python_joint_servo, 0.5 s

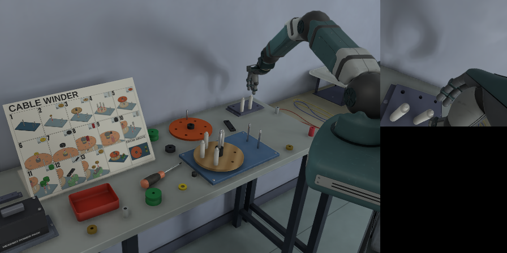R joints 50 69 59 15 0, 553 -562 114, 0 0 -100, 64 -77 0, 30, tips 15 24 124, 24 69 125, 6 69 125. Torso joints 792. Base. Camera 41 937 787, 42 -76 -49, -86 -50 3
arm.servo_j([0.871, 1.208, 1.027, 0.257, 0.001])
arm.gripper.move(0.030)
arm.move_thumb(0.015, 0.024, 0.124)
arm.move_index(0.024, 0.069, 0.125)
arm.move_middle(0.006, 0.069, 0.125)
torso.move(0.792)
base.move(0.000, 0.000, 0.000)

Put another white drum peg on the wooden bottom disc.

arm.servo_j([0.871, 1.292, 0.973, 0.227, 0.001])
arm.gripper.move(0.029)
arm.move_index(0.024, 0.070, 0.125)
